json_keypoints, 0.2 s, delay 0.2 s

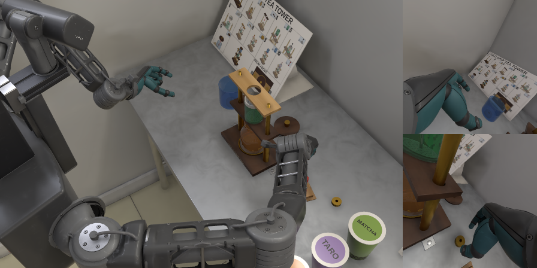R 669 -252 859, 0 0 -100, 97 26 0, 27, tips 15 18 124, 16 76 125, 6 44 74, -10 41 66. L 536 172 997, 66 -47 -58, -58 -81 0, 47, tips 15 -4 124, 16 -89 126, 6 -44 74, -10 -40 66. Base. Camera -23 -696 2010, 38 50 -78, 73 -68 -8
{"right": {"points": [669.8, -251.8, 979.3, 646.6, -257.8, 859.3, 692.4, -245.4, 859.2], "thumb": [15.2, 17.6, 123.9], "index": [15.5, 76.2, 124.8], "middle": [5.9, 43.7, 74.2], "ring": [-10.2, 40.5, 66.4]}, "left": {"points": [456.6, 229.1, 1066.2, 517.0, 145.0, 996.8, 555.8, 199.6, 996.8], "thumb": [15.0, -4.2, 124.4], "index": [15.5, -88.9, 125.6], "middle": [6.5, -43.5, 74.2], "ring": [-9.9, -40.3, 65.8]}, "base": [0.0, 0.0, 0.000]}

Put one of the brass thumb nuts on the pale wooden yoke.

{"right": {"points": [669.8, -252.2, 971.4, 647.3, -258.0, 851.5, 692.1, -246.0, 851.4], "thumb": [15.2, 18.6, 124.9], "index": [15.5, 74.2, 125.8], "middle": [5.9, 43.7, 74.3], "ring": [-10.2, 40.6, 66.5]}, "left": {"points": [456.6, 229.1, 1066.2, 517.0, 145.0, 996.8, 555.7, 199.5, 996.8], "thumb": [15.0, -4.3, 124.4], "index": [15.5, -88.8, 125.6], "middle": [6.5, -43.6, 73.7], "ring": [-9.9, -40.7, 65.5]}, "base": [0.0, 0.1, 0.000]}
